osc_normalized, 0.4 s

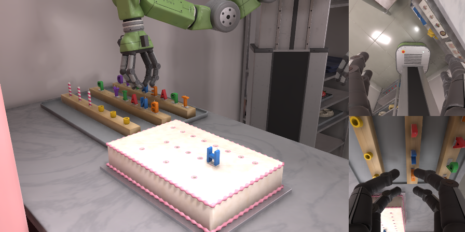R 291 -518 122, 15 14 -98, -69 72 0, 23, tips 18 -20 147, 18 20 147, -18 19 147, -18 -19 147. L 378 87 159, 0 0 -100, 0 -100 0, 126, tips 18 74 147, 18 -74 147, -18 -74 147, -18 74 147. Base. Camera 1308 -376 414, -93 -5 -36, -4 100 -1

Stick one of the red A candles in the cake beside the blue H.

[-0.279, -0.141, -0.142, -0.030, 0.013, -0.001, 0.63, 0.000, 0.000, 0.000, 0.000, 0.000, 0.000, 0.000, 0.000, 0.000, 0.000, 0.000, 0.000, 0.000, 0.000, 0.000, 0.000, 0.000, 0.000, -1.00, 0.000, 0.000, 0.000, 0.000, 0.000, 0.000, 0.000, 0.000, 0.000, 0.000, 0.000, 0.000, 0.000, 0.000, 0.000]
